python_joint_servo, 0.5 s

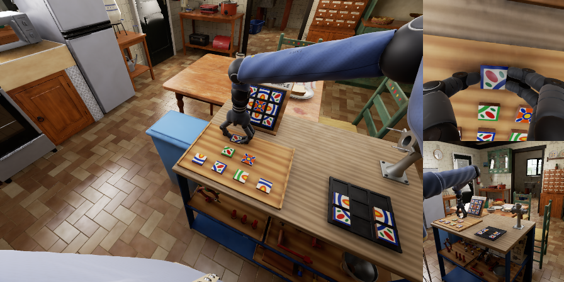R joints 102 -5 -115 82 -68 15 -97, 750 219 20, 0 -2 -100, 6 -100 2, 49, tips 0 -36 162, 15 35 165, -15 35 165. Torso joints 648. Base. Camera 129 36 645, 62 33 -71, 46 -89 0
arm.servo_j([1.780, -0.081, -2.001, 1.429, -1.181, 0.257, -1.687])
arm.gripper.move(0.049)
arm.move_thumb(0.000, -0.036, 0.162)
arm.move_index(0.015, 0.035, 0.165)
arm.move_middle(-0.015, 0.035, 0.165)
torso.move(0.648)
base.move(0.000, 0.000, 0.000)

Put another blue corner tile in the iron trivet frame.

arm.servo_j([1.822, -0.054, -1.996, 1.475, -1.186, 0.279, -1.674])
arm.gripper.move(0.034)
arm.move_thumb(0.000, -0.031, 0.161)
arm.move_index(0.015, 0.032, 0.164)
arm.move_middle(-0.015, 0.031, 0.164)
